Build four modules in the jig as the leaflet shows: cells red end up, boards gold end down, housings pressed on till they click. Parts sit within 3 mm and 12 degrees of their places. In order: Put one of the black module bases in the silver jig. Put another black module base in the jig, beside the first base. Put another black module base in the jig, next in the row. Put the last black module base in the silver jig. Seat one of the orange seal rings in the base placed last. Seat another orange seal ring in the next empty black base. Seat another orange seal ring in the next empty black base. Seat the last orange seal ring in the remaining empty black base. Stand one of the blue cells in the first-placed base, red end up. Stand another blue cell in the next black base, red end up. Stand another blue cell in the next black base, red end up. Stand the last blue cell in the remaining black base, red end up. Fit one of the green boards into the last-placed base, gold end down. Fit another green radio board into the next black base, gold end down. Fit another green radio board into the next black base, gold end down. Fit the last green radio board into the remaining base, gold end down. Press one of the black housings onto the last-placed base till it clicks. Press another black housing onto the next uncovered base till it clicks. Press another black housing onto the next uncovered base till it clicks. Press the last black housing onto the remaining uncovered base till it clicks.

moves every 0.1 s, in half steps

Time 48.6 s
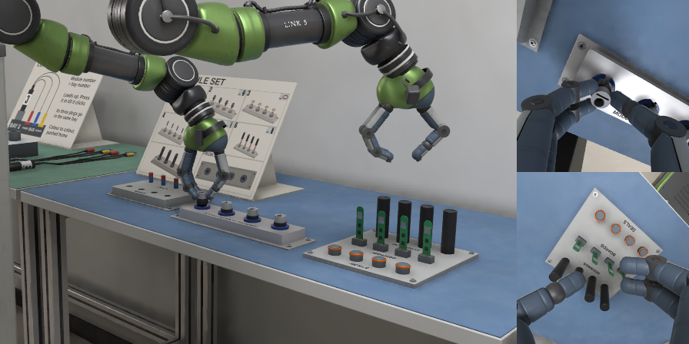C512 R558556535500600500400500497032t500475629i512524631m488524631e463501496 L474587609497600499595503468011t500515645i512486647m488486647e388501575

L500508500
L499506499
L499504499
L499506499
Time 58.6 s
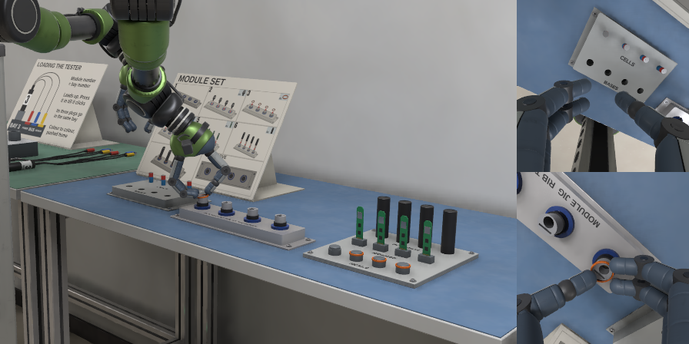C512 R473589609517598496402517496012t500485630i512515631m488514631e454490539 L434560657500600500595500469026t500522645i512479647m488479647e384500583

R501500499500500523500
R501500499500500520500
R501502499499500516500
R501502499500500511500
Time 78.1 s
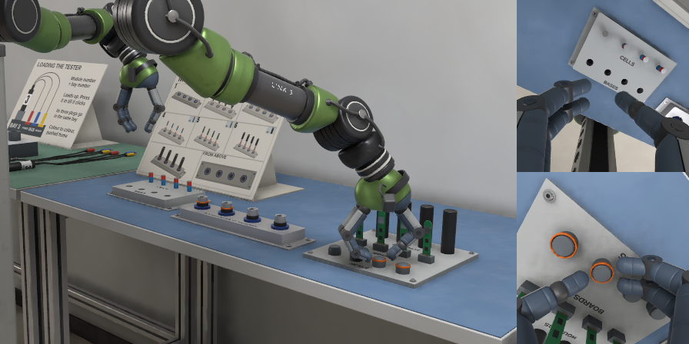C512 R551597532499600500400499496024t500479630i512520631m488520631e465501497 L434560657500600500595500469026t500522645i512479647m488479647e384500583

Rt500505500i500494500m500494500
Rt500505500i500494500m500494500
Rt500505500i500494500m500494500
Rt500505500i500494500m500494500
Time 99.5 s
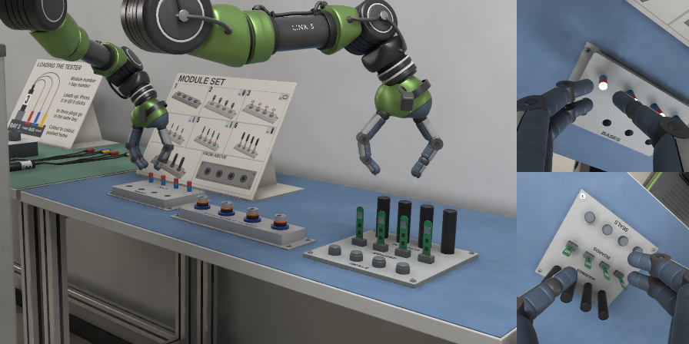C512 R556560537493600494400493504066t500457644i512541645m488541645e467501498 L438584670500600500595500469020t500519646i512482646m488482646e392495602

hold
Rt500486499i500516498m500516498
Rt500493498
hold
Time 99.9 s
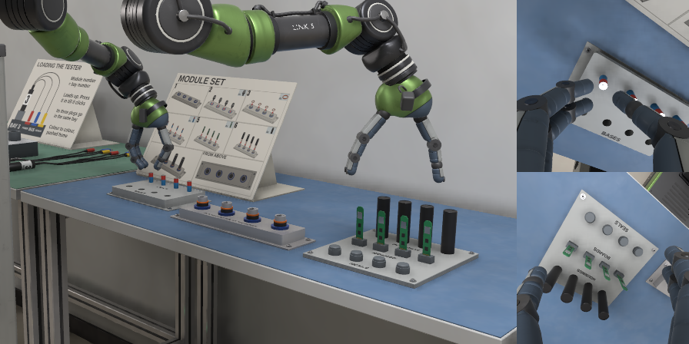C512 R557560537493600494400493504126t500427646i512573647m488573647e467501498 L438584670500600500595500469020t500519646i512482646m488482646e392495602

L499500499
L499510499501500499500
L497520500
L499528499
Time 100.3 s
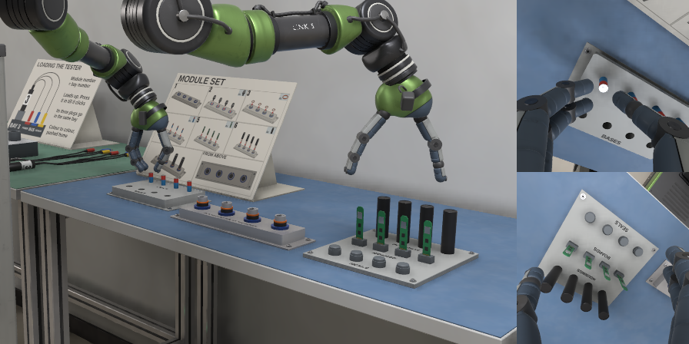C512 R557560537493600494400493504126t500425646i512574647m488574647e467501498 L438586670500600500595500469020t500519646i512482646m488482646e392494602

L499530499503500500500
L499524499
L499516499
hold
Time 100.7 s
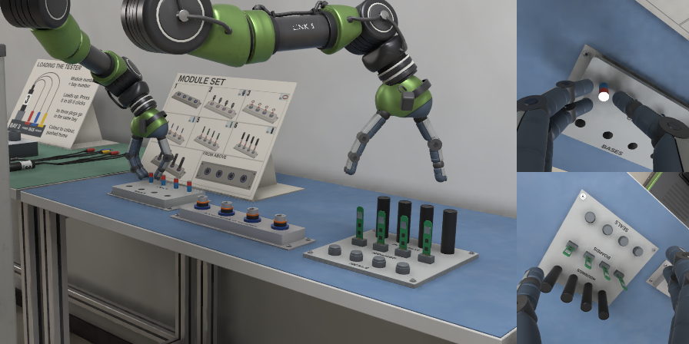C512 R557560537493600494400493504126t500425646i512574647m488574647e467501498 L438590670500600501595500469020t500519646i512482646m488482646e393493604

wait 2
Lt500496500i500503500m500503500
Lt500495500i500504500m500504500
Lt500495500m500504500
Lt500495500i500504500m500504500
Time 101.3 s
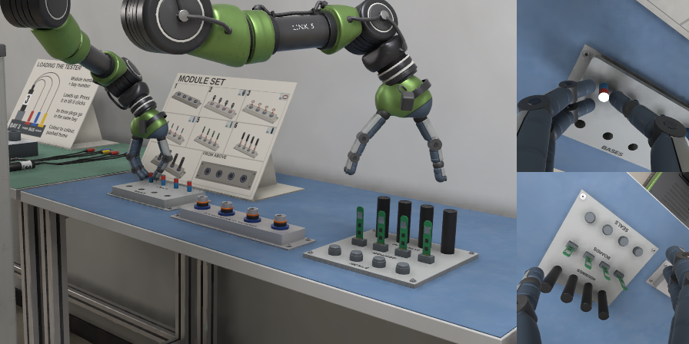C512 R557560537493600494400493504126t500425646i512574647m488574647e467501498 L438590670500600501595500469013t500515646i512485646m488485646e393493604

Lt500495500i500504500m500504500
Lt500495500i500504500m500504500
Lt500495500i500504500m500504500
Lt500500499i500504500m500505500
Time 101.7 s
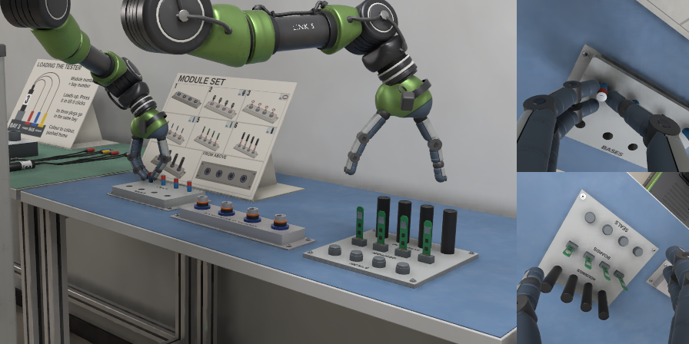C512 R557560537493600494400493504126t500425646i512574647m488574647e467501498 L438590670500600501595500469005t500511646i512488647m488490646e393493604

Lt500500499i500499500
Li500499500m500505500
Lt500496499i500502499m500500499
Lt500493498i500505499m500502499
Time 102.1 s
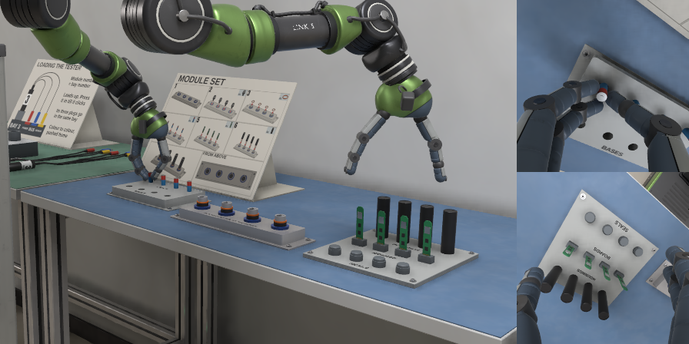C512 R557560537493600494400493504126t500425646i512574647m488574647e467501498 L438590670500600501595500469003t500511645i512488647m488494646e393493604

Lt500494499m500500499
Lt500496499i500503499
Lm500499500
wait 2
Rt500508500i500492500m500492500 L499490499
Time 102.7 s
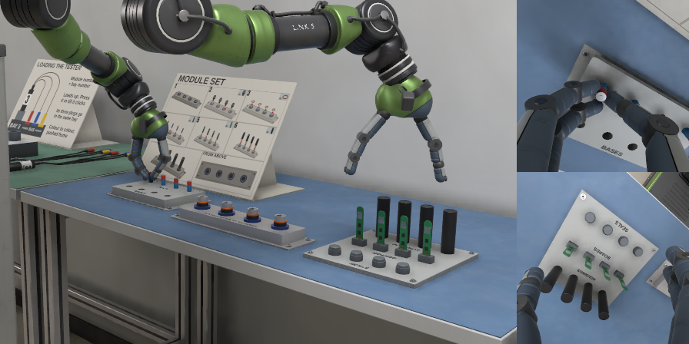C512 R557560537493600494400493504126t500425646i512574647m488574647e467501498 L438590670500600501595500469001t500509646i512488647m488494646e393493604

Rt500512500i500488500m500488500 L499478499
Rt500511500i500489500 L499460499
Rt500511499i500489499m500490499 L500448494
Rt500511500i500489500m500490500 L510444482
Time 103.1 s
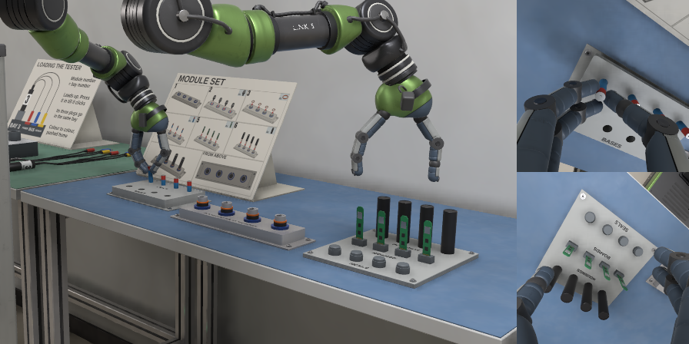C512 R557560537493600494400493504105t500438646i512560647m488561647e467501498 L438585670500600501595500469001t500509645i512488647m488493646e392495601

Rt500511500i500489500m500489500 L527446462497498500500
R499500499t500512500i500488500m500489500 L548458435496500501500
Rt500511500i500488500m500489500 L568472412494500503500i500505499m500501500
Rt500511500i500488500m500489500 L579486395493500504500
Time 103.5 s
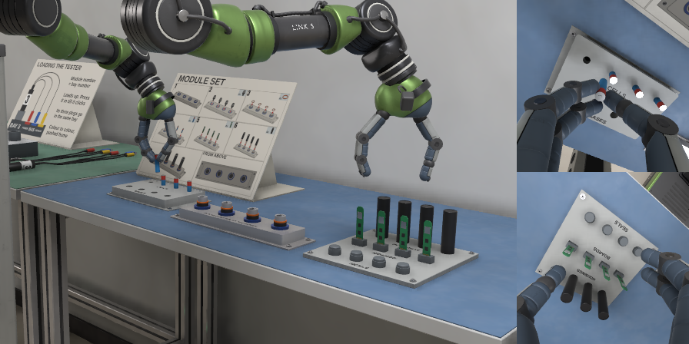C512 R556560537493600494400493504078t500452646i512546647m488548647e467501498 L445578662499600500595501469001t500509645i512488647m488493646e391497593

Rt500512500i500488500m500489500 L584492388493500504500t500496498i500506498
Rt500512500i500488500m500488500 L585494387493500504500m500501499
Rt500512500i500488500m500488500 L585496387490500504500t500495498i500507497m500502499
Rt500512500i500488500m500488500 L586496388489500506500
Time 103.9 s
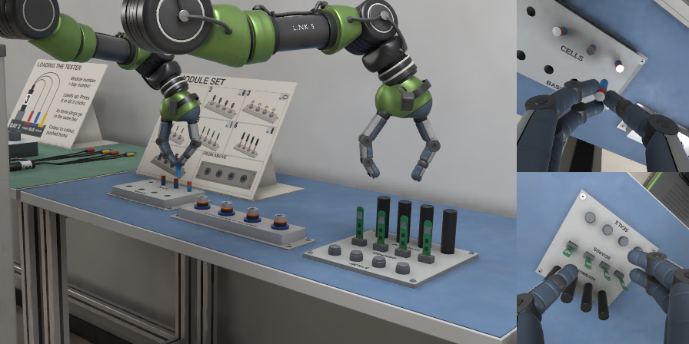C512 R557560537493600494400493504051t500466646i512533647m488535647e467501498 L459577643496600496595503469000t500508645i512488647m488495645e392499586

Rt500512500i500488500m500488500 L586496388489500506500t500495498
Rt500513500i500488500m500487500 L586496388489500506500
Rt500505500i500493500 L585496387489500506500
Rt500505499i500496499m500496499 L584494388487500507500
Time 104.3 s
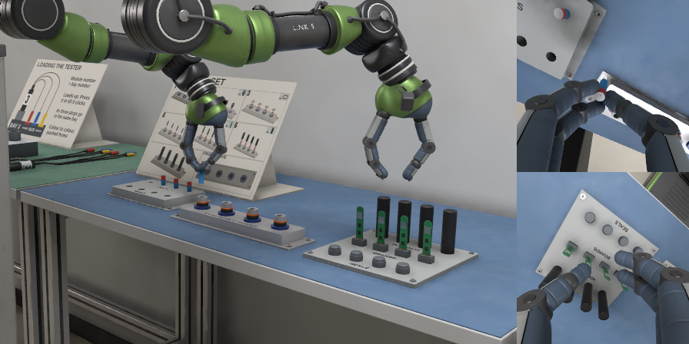C512 R557560537493600494400493504024t500479646i512520647m488521647e467501498 L473576625491599489595505469000t500508645i512488647m488496645e396499583

Rt500504500i500497500m500496500 L584494388486500506500
Rt500503499i500498499m500498499 L586494388486500506500
Rt500505498i500496499m500496499 L585496387487500504500
Rt500501500i500499500m500499500 L586496388489500506500
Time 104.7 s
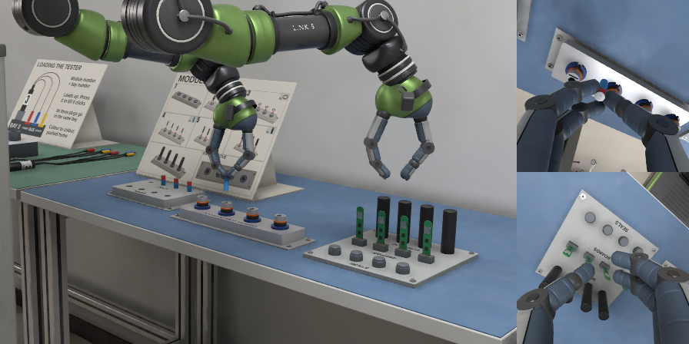C512 R557560537493600494400493504017t500483645i512517646m488517646e467501498 L488576606487598482595507468000t500508645i512488647m488496645e404497583

Rt500503499i500498499m500497499 L584496388489500506500
Rt500499501i500500501m500499501 L584494388490500504500
Rt500501500i500499500m500498500 L584494391490500504500
Rt500499501i500500501m500500501 L576496398492500503500
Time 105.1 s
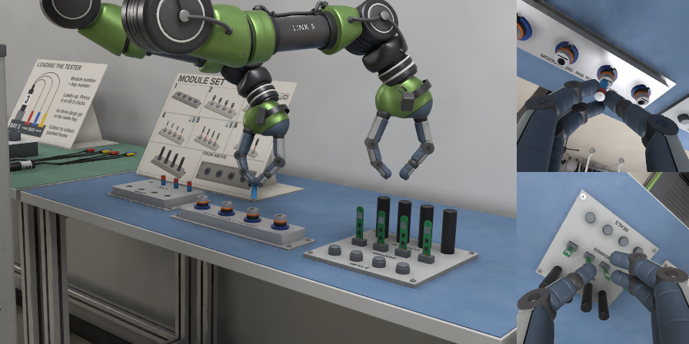C512 R557560537493600494400493504014t500484645i512516646m488516646e467501498 L502575587484596477594508468000t500508645i512488647m488496645e416493581

L568500410
L547506434496500501500
L528510458
L511510480497500500500
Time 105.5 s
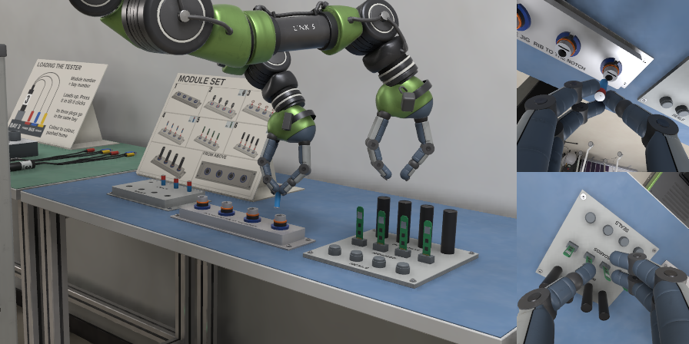C512 R557560537493600494400493504015t500484645i512516647m488516647e467501498 L512576575482595474594509468000t500508645i512488647m488496645e427487579

L504506493
hold
L499498499
hold
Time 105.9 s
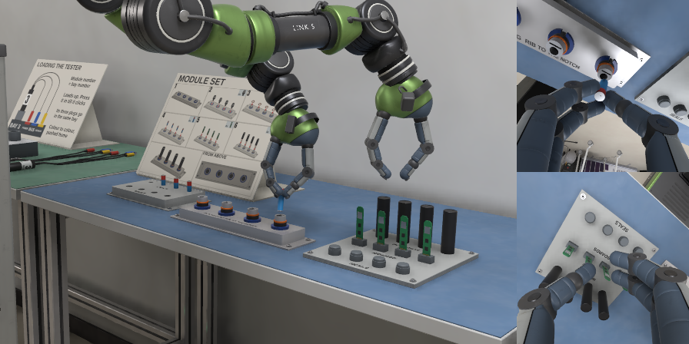C512 R557560537493600494400493504015t500484645i512516647m488516647e467501498 L513577574482595473594509468000t500508645i512488647m488496645e429486579

hold
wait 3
L496498501
R496496501
L496498501
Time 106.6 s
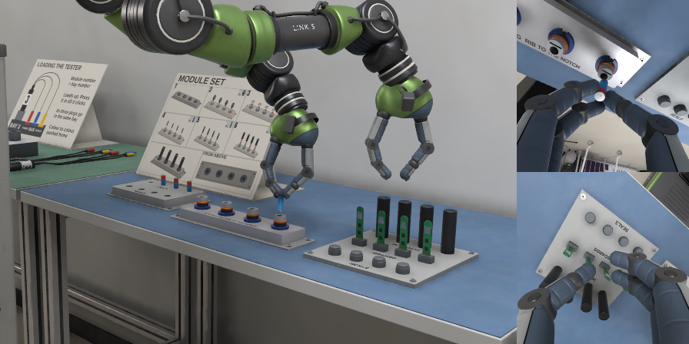C512 R557560537493600494400493504015t500484645i512516647m488516647e467501498 L512577574482595473594509468000t500508645i512488647m488496645e428487579

hold
Lt500496499i500508497
hold
hold
